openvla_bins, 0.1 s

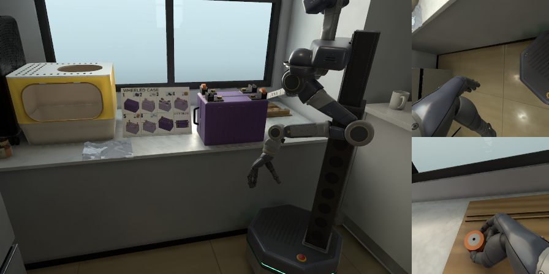R 242 -188 2117, -73 64 25, -5 -41 91, 27, tips 15 17 124, 15 73 125, 6 43 69, -10 40 61, -21 40 56. L 263 203 1244, 22 97 -5, 81 -21 -55, 96, tips 15 12 123, 21 -106 124, 4 -106 125, -13 -107 122, -28 -104 102. Base. Camera 1392, 3 -91 -41

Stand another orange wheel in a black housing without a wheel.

128 126 127 128 128 128 33 128 128 128 128 128 128 128 128 128 128 128 128 128 128 127 128 128 128 128 128 128 255 128 128 128 128 128 128 128 128 128 128 128 128 128 128 128 128 128 128
